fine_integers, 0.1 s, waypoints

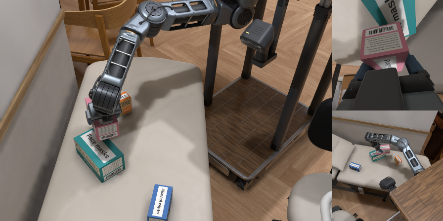R 965 -38 183, -19 -50 -84, 93 -37 1, 83. Camera 1399 721 1004, -51 -52 -68, -72 69 1
96505,-3751,18344,22717,15337,-6570,8314

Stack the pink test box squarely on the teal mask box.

101084,478,17144,20057,17973,-5823,8055
